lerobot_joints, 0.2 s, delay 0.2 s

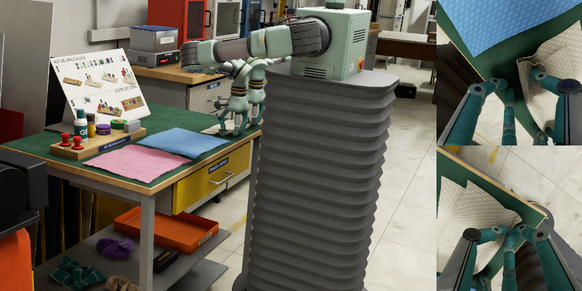R joints 61 48 -89 124 -149 101 46, 364 -206 816, 0 0 -100, -100 0 0, 1, tips 0 -13 144, 7 4 143, -4 3 143. L joints 76 7 -107 107 -137 91 78, 358 -37 817, 0 0 -100, 100 0 0, 31, tips 0 47 146, 10 -6 146, -10 -6 146. Torso joints 402. Base. Camera -467 1701 1382, 44 -85 -31, -88 -47 6
{"right_j1.pos": 60.9, "right_j2.pos": 47.9, "right_j3.pos": -88.9, "right_j4.pos": 123.9, "right_j5.pos": -149.3, "right_j6.pos": 101.2, "right_j7.pos": 45.9, "right_grip.pos": 1, "right_thumb_x.pos": 0.0, "right_thumb_y.pos": -12.9, "right_thumb_z.pos": 143.9, "right_index_x.pos": 6.9, "right_index_y.pos": 3.8, "right_index_z.pos": 143.2, "right_middle_x.pos": -4.4, "right_middle_y.pos": 2.6, "right_middle_z.pos": 142.8, "left_j1.pos": 76.0, "left_j2.pos": 6.7, "left_j3.pos": -107.5, "left_j4.pos": 106.8, "left_j5.pos": -136.8, "left_j6.pos": 91.1, "left_j7.pos": 77.8, "left_grip.pos": 22, "left_thumb_x.pos": 0.0, "left_thumb_y.pos": 47.5, "left_thumb_z.pos": 146.1, "left_index_x.pos": 10.4, "left_index_y.pos": -6.1, "left_index_z.pos": 146.5, "left_middle_x.pos": -10.0, "left_middle_y.pos": -5.9, "left_middle_z.pos": 146.5, "t1.pos": 402.3, "forward.pos": 0.0, "left.pos": 0.0, "turn_left.pos": 0.0}

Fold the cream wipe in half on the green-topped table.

{"right_j1.pos": 60.8, "right_j2.pos": 47.8, "right_j3.pos": -88.9, "right_j4.pos": 123.5, "right_j5.pos": -149.1, "right_j6.pos": 101.0, "right_j7.pos": 45.7, "right_grip.pos": 16, "right_thumb_x.pos": 0.0, "right_thumb_y.pos": -34.5, "right_thumb_z.pos": 147.2, "right_index_x.pos": 10.2, "right_index_y.pos": 5.7, "right_index_z.pos": 146.7, "right_middle_x.pos": -11.3, "right_middle_y.pos": 6.6, "right_middle_z.pos": 147.5, "left_j1.pos": 75.8, "left_j2.pos": 6.8, "left_j3.pos": -107.5, "left_j4.pos": 106.3, "left_j5.pos": -136.7, "left_j6.pos": 90.9, "left_j7.pos": 77.4, "left_grip.pos": 23, "left_thumb_x.pos": 0.0, "left_thumb_y.pos": 50.7, "left_thumb_z.pos": 147.1, "left_index_x.pos": 9.2, "left_index_y.pos": -4.1, "left_index_z.pos": 147.6, "left_middle_x.pos": -11.0, "left_middle_y.pos": -5.9, "left_middle_z.pos": 147.4, "t1.pos": 402.1, "forward.pos": 0.0, "left.pos": -0.2, "turn_left.pos": 0.0}
